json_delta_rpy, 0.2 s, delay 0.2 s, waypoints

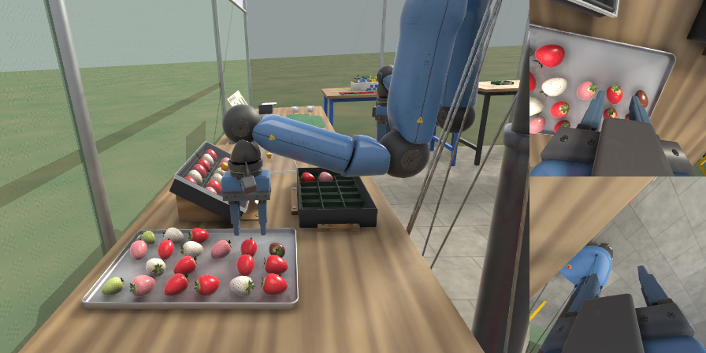R 308 -383 91, 0 0 -100, 1 -100 0, 71. L 363 400 66, 0 -1 -100, -87 -50 1, 46. Base. Camera -52 935 421, 54 -77 -34, -83 -55 -5

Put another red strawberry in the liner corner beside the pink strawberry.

{"right": {"position": {"x": -0.3, "y": -0.4, "z": -0.1}, "rotation": {"roll": 0.0, "pitch": -0.1, "yaw": 0.8}}, "left": {"position": {"x": 0.2, "y": 10.7, "z": -7.3}, "rotation": {"roll": 0.6, "pitch": -0.3, "yaw": -1.9}}, "base": {"forward": -0.1, "left": -0.3, "turn_left": 0.0}}
